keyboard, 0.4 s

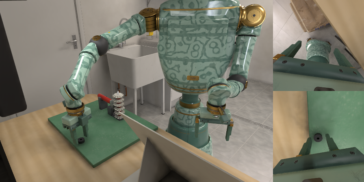R -250 495 678, 0 100 1, 54 -1 84, 47. L 297 508 681, 0 100 0, -97 0 23, 110. Camera 538, -1 40 92, 100 4 0

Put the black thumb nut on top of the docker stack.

R> f9 x30
